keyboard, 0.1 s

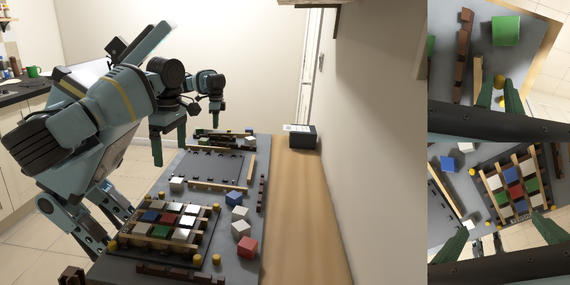R -114 333 713, 0 100 0, -38 0 -92, 110. L 8 488 1350, 0 100 -1, 16 1 99, 19. Base. Camera 1406, 0 39 92, 100 0 0

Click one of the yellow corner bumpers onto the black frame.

L> a10 r5 s21 x19
